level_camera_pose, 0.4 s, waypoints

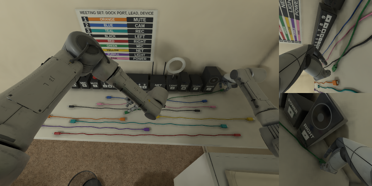R 576 607 606, 20 98 6, -29 0 96, 11, tips 15 31 134, 17 70 135, 7 47 80, -11 43 71. L -65 586 427, -61 76 -21, 33 0 -94, 9, tips 16 -32 134, 17 -69 135, 7 -47 80, -10 -43 72. Base. Head 0 47. Camera 631, 0 73 68, 100 0 0
R644652402520598506471500596011t500500500i500500500m500500500r500500500 L484646357439576479533500406009t500500500i500500500m500500500r500500500 B500500500 E500500

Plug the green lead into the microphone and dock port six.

R644654402520598506471500596011r500500499 L484646357439576479532500405010i500499500
